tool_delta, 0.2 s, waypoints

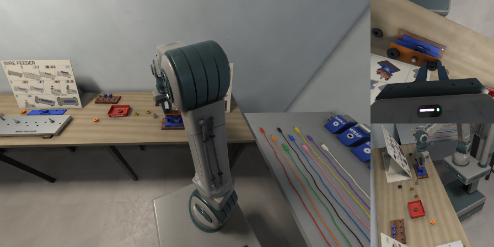R -98 441 513, 0 100 0, -89 0 -45, 24. Camera 556, 0 73 68, 100 0 0

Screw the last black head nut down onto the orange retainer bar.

R500500499500500501512
